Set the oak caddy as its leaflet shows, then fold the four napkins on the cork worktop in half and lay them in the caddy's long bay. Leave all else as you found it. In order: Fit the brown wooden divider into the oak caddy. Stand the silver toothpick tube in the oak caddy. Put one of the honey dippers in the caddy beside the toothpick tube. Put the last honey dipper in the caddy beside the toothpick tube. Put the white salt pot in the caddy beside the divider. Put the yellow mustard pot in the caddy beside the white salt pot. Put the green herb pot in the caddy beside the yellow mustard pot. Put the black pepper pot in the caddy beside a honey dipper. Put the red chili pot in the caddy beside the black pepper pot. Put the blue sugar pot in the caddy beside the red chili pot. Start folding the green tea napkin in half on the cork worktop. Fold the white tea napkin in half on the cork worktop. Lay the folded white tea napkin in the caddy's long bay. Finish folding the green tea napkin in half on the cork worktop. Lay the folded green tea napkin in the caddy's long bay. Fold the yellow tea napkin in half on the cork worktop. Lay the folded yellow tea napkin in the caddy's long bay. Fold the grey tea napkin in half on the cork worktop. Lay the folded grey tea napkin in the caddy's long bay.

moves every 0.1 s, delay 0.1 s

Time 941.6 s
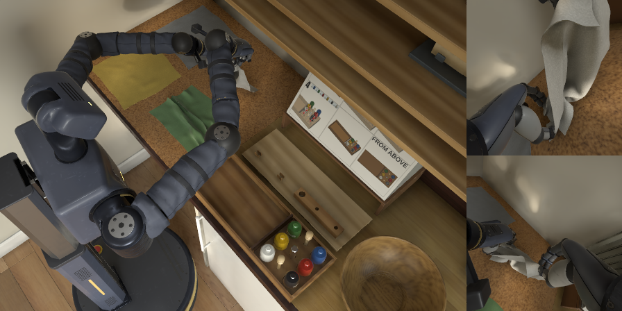C560 R503790505500600500564500577000t517546621i522561625m507556624r490543556l478541551e494751405 L489827535515599508415517450050t515486624i524421625m506421625r490459566l478461559e380784518

hold
Lt499503501
hold
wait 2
L498501500499500500500t499500500m500501500
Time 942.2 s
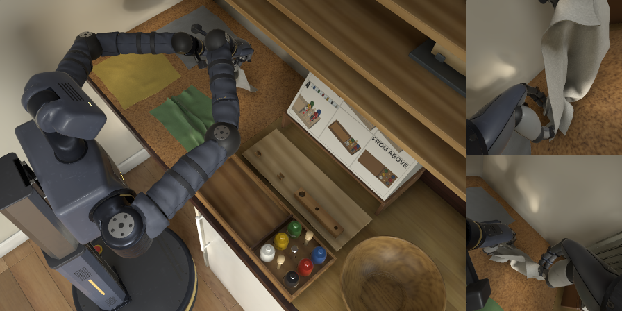C560 R503790505500600500564500577000t517546621i522561625m507556624r490543556l478541551e494751405 L489827535515599508415517450050t515486625i524421625m506421625r490459566l478461559e380784518

L497499501498500500500t500493499i500503500m500504499r500500499l501500499
L496496501495500500500t501482497i499509499m500509498r500500497l501500497e496494502
L495492501492500499500t503471493i499515498m499514497e494491503
L494490500490500498500t503470491i499517497m499515496r500500497l501500497
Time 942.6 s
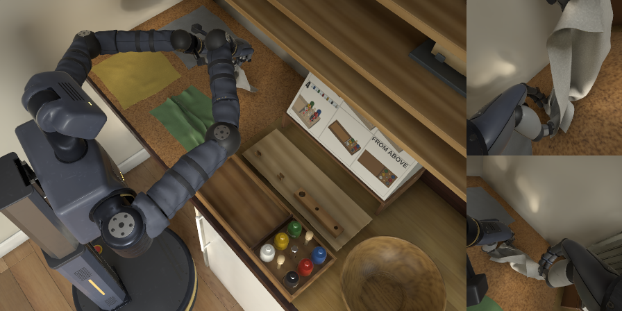C560 R503790505500600500564500577000t517546621i522561625m507556624r490543556l478541551e494751405 L488825535515599501415514449024t516469622i523430624m506430623r490459564l479461557e378782519

L493491500487500496500t501483495m500511498r500500497l501500498
L493494499485499495500t498520506i501492502m501493503r500500502l500500502
L492497499484499495500t497525508i501490503m501490504r500500502l500500502
L493498498484499494500
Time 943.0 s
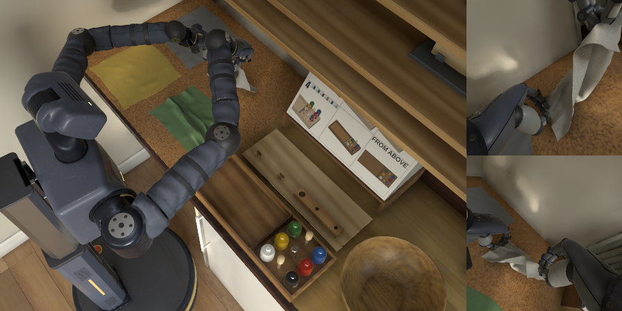C560 R503790505500600500564500577000t517546621i522561625m507556624r490543556l478541551e494751405 L485823534522596481416508446024t515470623i523431625m506431624r491460564l479461557e374781519

L493497498484499493500t500506501i500499501m500499501r499500502l500500502
L493498497484499493500t500501500i500501500
L493498497484498494500t500499500i500502500m500502500
L494499499485498494500
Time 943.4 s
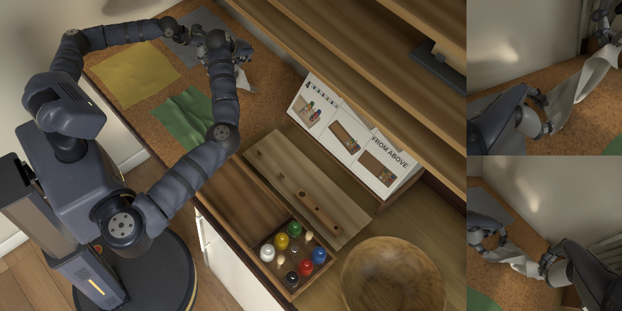C560 R503790505500600500564500577000t517546621i522561625m507556624r490543556l478541551e494751405 L482821532532586460418503443031t515476624i523431625m507430625r490460566l479461559e369782519

L495499498487498494500t500499500i501500500
L496499498491499496500t500499500i500501500m500501500
L497500499495499498500
hold
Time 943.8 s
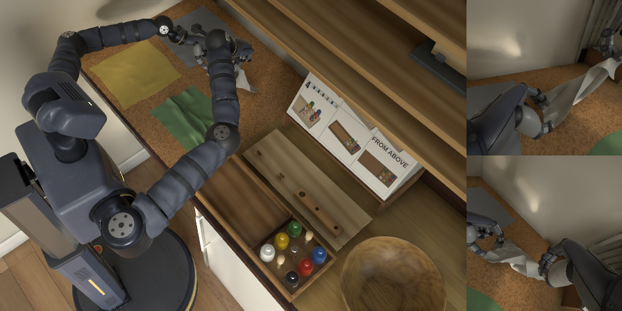C560 R503790505500600500564500577000t517546621i522561625m507556624r490543556l478541551e494751405 L481821531538577449419500441028t515475624i524432625m507431625r490460566l479461559e366784518

L500500499499500500500
hold
hold
hold
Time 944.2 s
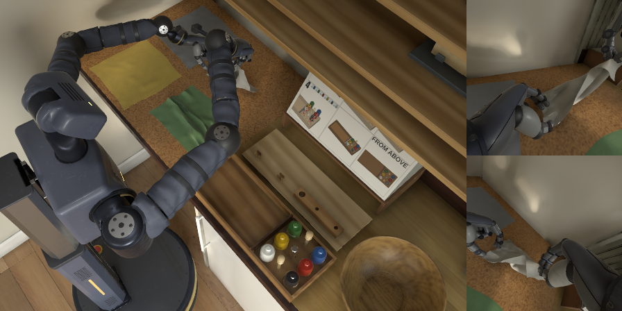C560 R503790505500600500564500577000t517546621i522561625m507556624r490543556l478541551e494751405 L481821531538577448419500441028t515475624i523432625m507432625r490460566l479461559e366784518

hold
hold
hold
hold
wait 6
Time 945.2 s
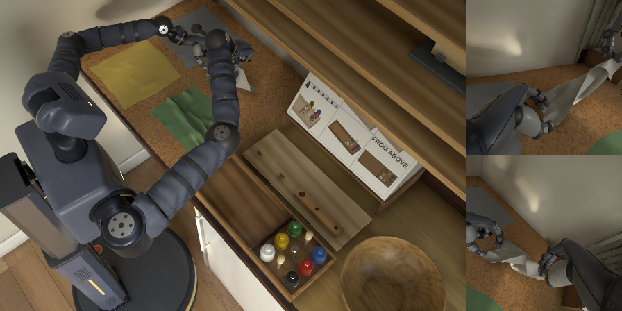C560 R503790505500600500564500577000t517546621i522561625m507556624r490543556l478541551e494751405 L481821531538577448419500441028t515475624i523432625m507432625r490460566l479461559e366784518

hold
hold
hold
L500500500501500501500
L501500499503501502500i500499500m500499500
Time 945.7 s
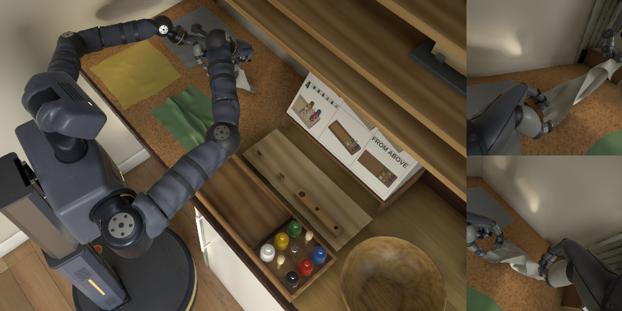C560 R503790505500600500564500577000t517546621i522561625m507556624r490543556l478541551e494751405 L481821531537577449419500441028t515475624i523432625m507432625r490460566l479461559e366784518

L502501498507501504500
L503502498510502506500t500501500
L503502497512502508500i500499500
L504502496513502509500i500499500m500499500
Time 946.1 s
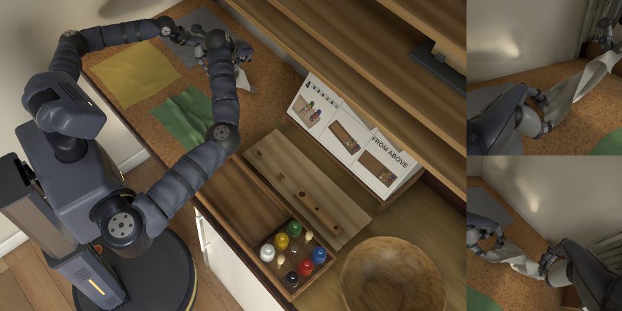C560 R503790505500600500564500577000t517546621i522561625m507556624r490543556l478541551e494751405 L481822531531585457418501443029t515475624i523431625m507431625r490460566l479461559e368783518

L504503497514502509500t500501500
L504503497514503509500t500501500i500499500
L503503497514503509500
L504503497514502508500t500501500i500499500m500499500e511496501
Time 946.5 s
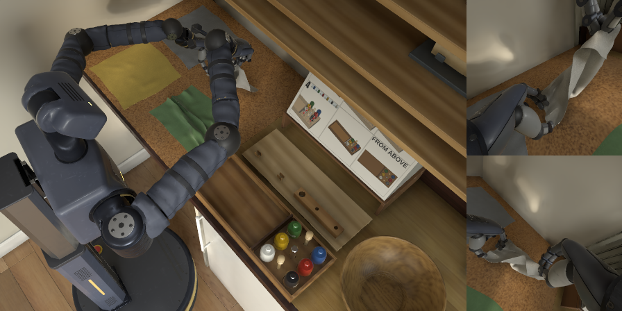C560 R503790505500600500564500577000t517546621i522561625m507556624r490543556l478541551e494751405 L482824530517595474416501446031t515476624i524430625m507430625r490460566l479461559e373781519

L503504497515502508500e513495501
L504503496514502508500i500499500
L503504496511502506500
L502505498509502505500
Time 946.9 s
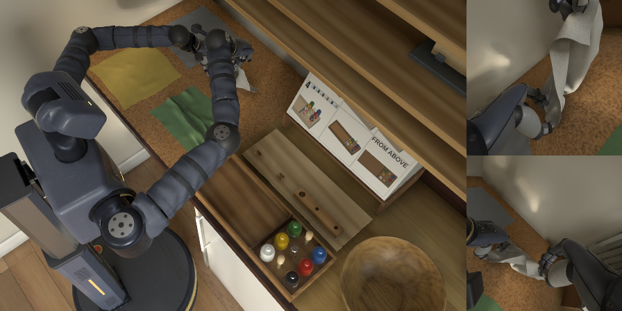C560 R503790505500600500564500577000t517546621i522561625m507556624r490543556l478541551e494751405 L483826530505600495414502449033t515477624i524429625m507429625r490460566l479461559e379780519

L501505499506501503500
L501505499
L500505499
L500504499
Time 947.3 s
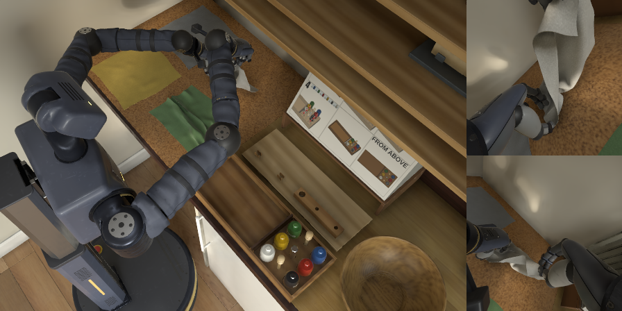C560 R503790505500600500564500577000t517546621i522561625m507556624r490543556l478541551e494751405 L484828530502600501414502450033t515477624i524429625m507429625r490460566l479461559e381781519

L500503499
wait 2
L500502500t501501500
Lt501497500i500501500m500501500
Lt501492499i500504499m500503499r500500498l500500498
Lt501488498i500505499m500505499r500500497
Lt501489498l501500497
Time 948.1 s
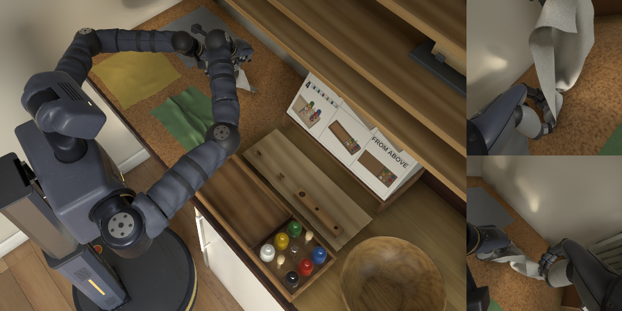C560 R503790505500600500564500577000t517546621i522561625m507556624r490543556l478541551e494751405 L484828529502600501414502450028t515474624i524431625m507431625r490460565l479461558e381781519

Lt501490498i499505500m499505499r500500497
Lt500497500i500503500r500500497l501499497
Lt500498500i500504500
Lt500501500m500501500r500500497l500500498
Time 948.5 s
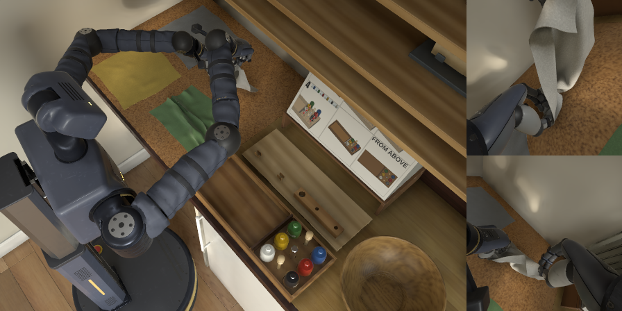C560 R503790505500600500564500577000t517546621i522561625m507556624r490543556l478541551e494751405 L484828529502600501414502450014t516464623i523435625m506436624r490460561l479460555e381781519

Ll500500498
L500502500t500502501i500501500m501500501r500499498l500499498
L501502500t500498500i500503500m500502501l500499499
Lt500495499i499503499m500503499r500499499l500499499
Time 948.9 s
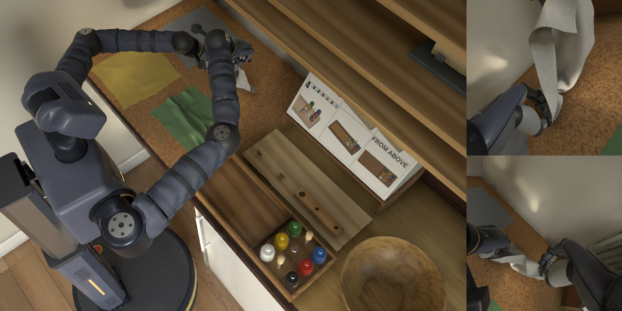C560 R503790505500600500564500577000t517546621i522561625m507556624r490543556l478541551e494751405 L484828530502600501414502450013t516465623i524437625m506437624r490459559l478459553e381781519

L501502501t501489497i499506499m500506498r500499499
Lr500499498l500499499
L500501501501500500500t501491497i499506499m500505499
L500501501i500505499r500499499
